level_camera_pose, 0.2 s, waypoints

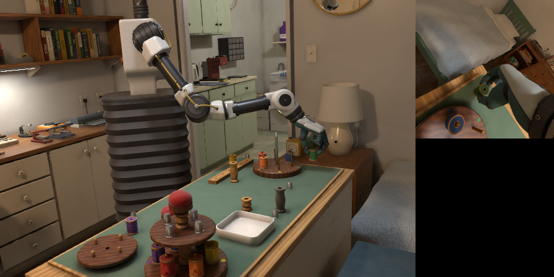R 358 399 1335, 0 100 0, 99 0 -13, 22, tips 15 28 124, 24 66 125, 6 65 125, -10 42 56, -22 41 51. Base. Camera 479, -2 24 97, 100 7 0
R590600584500600500599500487022t500500500i500500500m500500500r500500500l500500500 B500500500

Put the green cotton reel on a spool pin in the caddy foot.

R581592581500600501600500500008t501511498i499494499m500496498l501499500 B501500501
